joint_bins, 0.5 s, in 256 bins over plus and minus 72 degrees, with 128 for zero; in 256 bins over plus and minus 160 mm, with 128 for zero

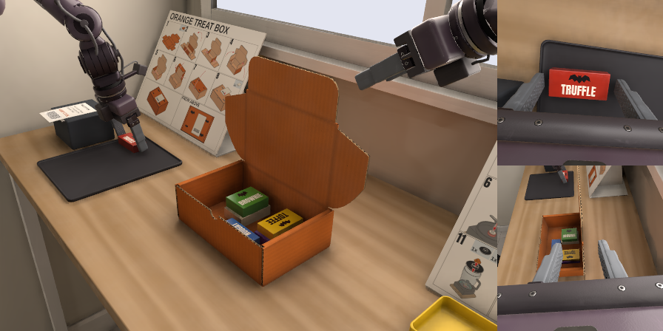R joints 82 62 -96 84 -51 48 31, 523 -212 306, -1 82 -58, 100 2 1, 46. L joints 58 66 -106 87 -31 -16 109, 437 398 25, 24 2 -97, 5 -100 -1, 93. Torso joints 903. Base. Camera 38 -542 471, 56 69 -47, 78 -63 0

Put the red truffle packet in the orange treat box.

128 128 128 128 128 128 128 107 128 128 128 128 129 129 128 86 128 128 128 128
